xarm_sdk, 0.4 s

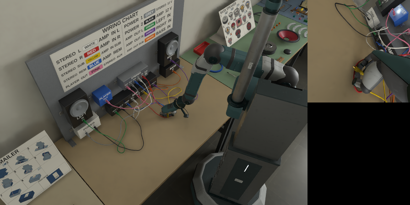R 3 536 0, 18 7 -98, -34 94 0, 1, tips 17 34 106, 18 56 108, 7 43 70. Base. Camera -948 240 1326, 59 24 -77, 38 -93 0
arm.set_servo_cartesian([3.4, 536.4, -0.2, 179.8, 11.0, -160.3])
arm.set_gripper_position(5)
arm.move_thumb(17.4, 34.1, 106.0)
arm.move_index(18.5, 56.0, 108.2)
arm.move_middle(6.7, 43.2, 70.0)
base.move(0.0, 0.0, 0.0)

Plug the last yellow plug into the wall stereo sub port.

arm.set_servo_cartesian([1.3, 534.9, -0.8, 180.1, 2.3, -172.2])
arm.set_gripper_position(2)
arm.move_thumb(17.4, 34.3, 105.6)
arm.move_index(18.5, 54.0, 107.1)
arm.move_middle(6.6, 43.1, 70.3)
